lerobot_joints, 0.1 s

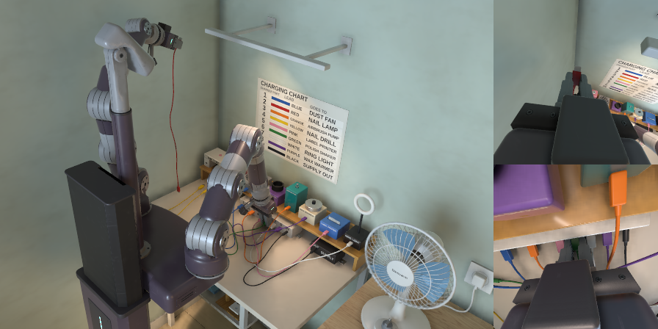R joints -21 50 0 106 -36 10 56, 506 -42 32, 29 0 -96, -1 -100 0, 15. L joints 28 -19 -5 86 12 53 -19, 379 319 674, 87 28 -42, 26 -96 -10, 15. Torso joints 661. Base. Camera -642 -956 1154, 64 57 -51, 69 -73 4
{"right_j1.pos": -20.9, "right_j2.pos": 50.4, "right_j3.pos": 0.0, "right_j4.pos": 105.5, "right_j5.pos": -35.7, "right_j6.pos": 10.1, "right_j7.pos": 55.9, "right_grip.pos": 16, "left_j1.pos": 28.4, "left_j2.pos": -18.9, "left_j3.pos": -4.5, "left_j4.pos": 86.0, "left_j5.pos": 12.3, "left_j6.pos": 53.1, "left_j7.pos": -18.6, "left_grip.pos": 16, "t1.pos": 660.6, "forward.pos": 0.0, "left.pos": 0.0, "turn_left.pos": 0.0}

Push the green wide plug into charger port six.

{"right_j1.pos": -20.9, "right_j2.pos": 50.7, "right_j3.pos": -0.1, "right_j4.pos": 105.4, "right_j5.pos": -35.4, "right_j6.pos": 10.2, "right_j7.pos": 55.5, "right_grip.pos": 32, "left_j1.pos": 28.3, "left_j2.pos": -18.9, "left_j3.pos": -4.5, "left_j4.pos": 86.0, "left_j5.pos": 12.2, "left_j6.pos": 53.1, "left_j7.pos": -18.5, "left_grip.pos": 0, "t1.pos": 660.5, "forward.pos": -0.1, "left.pos": 0.0, "turn_left.pos": 0.0}
